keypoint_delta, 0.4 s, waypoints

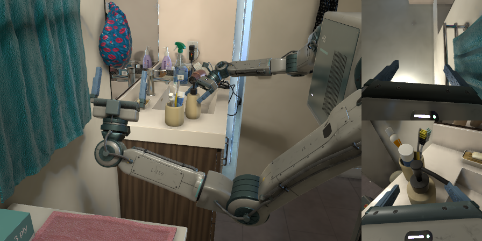R 71 489 1421, -72 57 -39, -47 0 88, 110. L -152 208 778, 9 -87 49, -99 -5 9, 110. Camera 597, 1 40 92, 100 -2 0

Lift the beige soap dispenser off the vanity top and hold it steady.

R499500499481501536520501466 L500500500501499499501500499
